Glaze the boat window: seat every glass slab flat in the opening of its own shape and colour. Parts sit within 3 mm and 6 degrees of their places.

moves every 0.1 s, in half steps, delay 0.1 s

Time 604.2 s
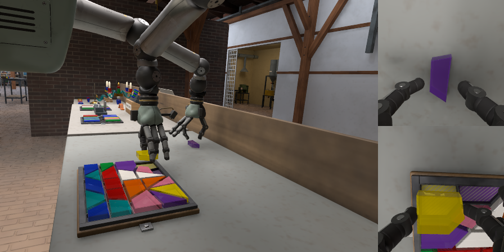C511 R469554437504600493554492416055t500462645i523579645m500535647r477578645e505445391 L508560518496600499593504536043t500531645i523398629m500471647r477398630e449457485

L494498493
hold
hold
R497506497500498500500 L497506492
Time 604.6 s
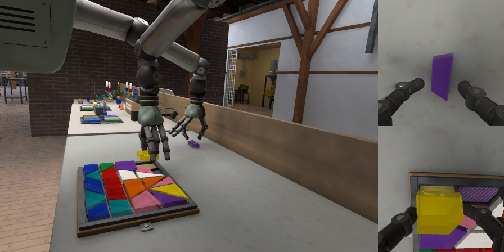C511 R469554437504600493554492416055t500462645i523579645m500535647r477578645e506445391 L507560517496600499593504536043t500531645i523398629m500471647r477398630e449456485

R495514496499498502500 L495516491
R497520497 L497522492
R499520497 L498524495t500499501m500502500
R499516497 L498518495t500495501m500506500
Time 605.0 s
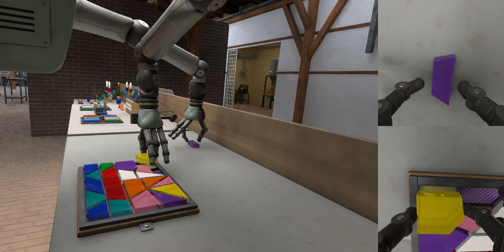C511 R469557437503600492554492416055t500462645i523579645m500535647r477578645e505447392 L507563517496600499593504536043t500531645i523398629m500471647r477398630e449458485

R500512496t500509499i500499500m500487498 L495508496t500492500m500509500
R499506497t500503500m500495500 Lt500489500m500511500
R499502497t500499500i500501500m500501500 Lt500494500m500506500
Ri500501500 L498498495t500495500m500505500
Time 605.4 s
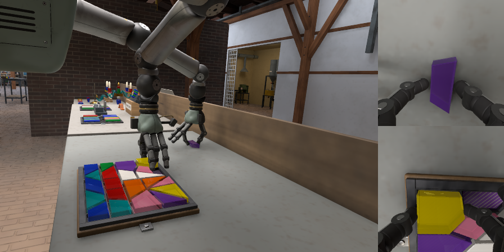C511 R469561437503600493555492417056t500462645i523578645m500535647r477578645e505449392 L507566517496600499593504536029t500525645i523398629m500478647r477398630e449461484

Rt500498500 Lt500498499m500505498
R499500497498500499500m500500499 Lt500494498i500504503m500511496r500501501
Rt500496500m500502500 Lt500490496i500506505m500517493r500505504
Rt500491500i500508496m500507500r500508496 Lt500489496i500506505r500508506
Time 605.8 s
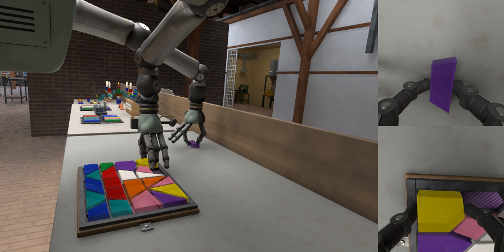C511 R469561437503600493554492416059t500461645i523579645m500537647r477578645e505449392 L507566516496600499593504536025t500523645i523398630m500481647r477399630e450461484

Rt500488500i500514492m500508500r500516491 Lt500489496i500506505m500517494r500507506
Rt500488500i500518489m500506500r500517490 L497496497i500506505r500506505
Rt500491500i500513491r500515490 Li500507505r500507504
Rt500498500i500511492r500510492 Li500507504
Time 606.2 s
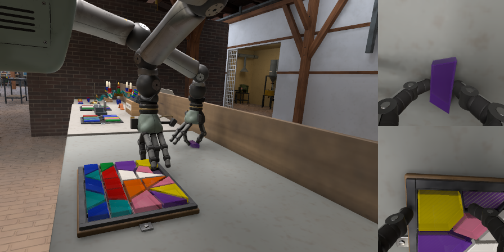C511 R469561437503600492554492417074t500452645i523591638m500544647r477591638e505449392 L507566516496600499593504536023t500522645i523405636m500481646r477406636e450461484

Rt500501500r500507494 Li500507504r500503502
Rt500503500i500505496 Li500507504
Rt500503500r500503498 L497494497i500507504
Rt500503500 Li500507504r500497498
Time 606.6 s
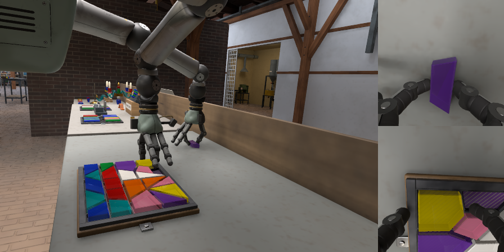C511 R469561437503600492554492417077t500450645i523602630m500545647r477601630e504449392 L507566517496600499593504536023t500522645i523414641m500481646r477414642e450461484

hold
Rt500502500 Li500504502
Rt500502500
R500492496t500502500 L498490495
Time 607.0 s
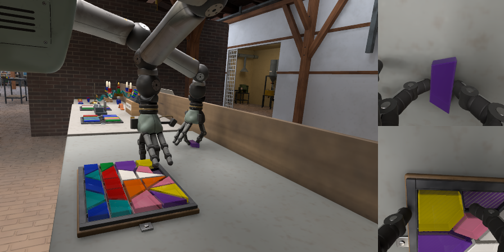C511 R469561437503600492554492417075t500452645i523602630m500545647r477603629e504449392 L507566517496600499593504536023t500522645i523421645m500481646r477414642e450461484

R500482496 L498476495
R499470497 L496458494
R500462496 L493444495
R508460491 L488444488
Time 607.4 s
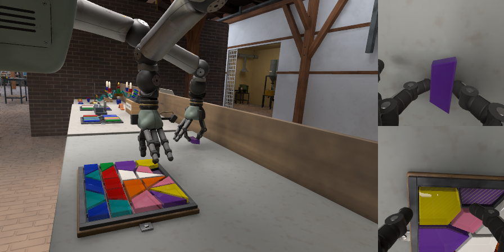C511 R469556436503600492554492417073t500454645i523602630m500545647r477603629e505447392 L507560516496600499593504536023t500522645i523421645m500481646r477414642e448457486

R523470482502502501500 L477458473497500501500
R550480465502504501500 L463470451497498503500
R577486449502506501500e561476441 L446478424498498504500
R597490438504508502500 L438484401499498506500
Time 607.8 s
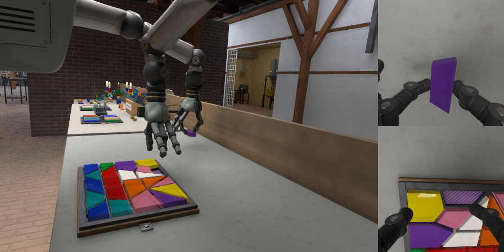C511 R477551432503600493553493415073t500454645i523602630m500545647r477603629e511442386 L501552509495600498593505537023t500522645i523421645m500481646r477414642e440449492

R605494435504508502500 L439490386497498507500
R611496435504510502500 L445496376497498507500
R615498441502510501500 L452498374497498507500e494500504
R619498447503510499500 L459500373497500507500e515500491
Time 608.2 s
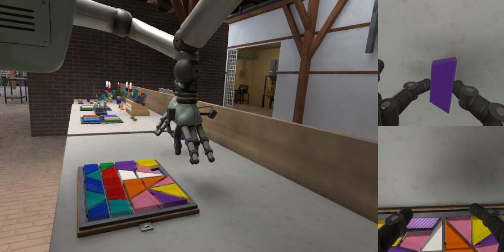C511 R501549418501600496547495412073t500454645i523602630m500545647r477603629e527438367 L488550484491600497592510538023t500522645i523421645m500481646r477414642e429446499

R619500454504508500500 L468500373497500507500e528506486
R619498463504508502500 L474500369497498507500e547496473
R623498473504510502500 L478504366496498509500e558496467
R614498484503510499500 L483506368497498507500e563508460
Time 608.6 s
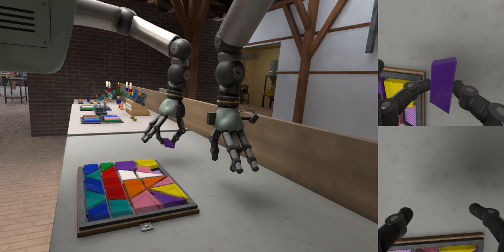C511 R528549410500600498541498409073t500454645i523602630m500545647r477603629e535436350 L482551456486599495591515539023t500522645i523421645m500481646r477414642e435445496

R596500496503508499500 L487510370497498507500
R570498504 L489510380497498507500
R535500504 L493510401498498505500
R511496505501502498500 L496506430
